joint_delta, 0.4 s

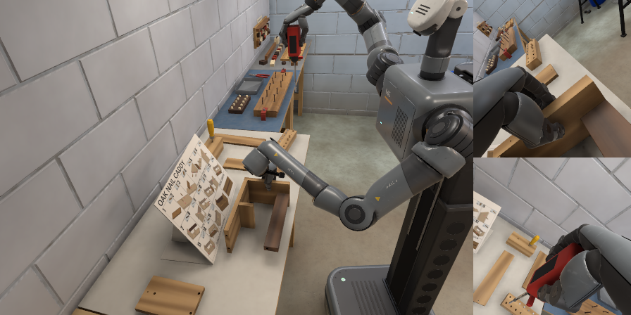R joints 105 118 -59 112 -80 99 -140, 392 -338 563, 0 0 -100, 94 -34 0, 35, tips 17 22 123, 26 74 124, 6 74 125, -15 70 121. L joints 40 12 -37 84 70 -83 -57, 510 -83 97, -2 -7 -100, 32 95 -7, 14, tips 17 -30 124, 25 -61 125, 6 -60 125, -14 -58 122. Torso joints 759. Base. Camera 560 871 892, 6 -82 -57, -100 -2 -8

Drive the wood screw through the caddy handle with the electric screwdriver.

R501499501499500502500485t506550475i500480495m500474488r498495499 L499501500501499500500486t508451471i498531484m500516491r501509495 B500500500
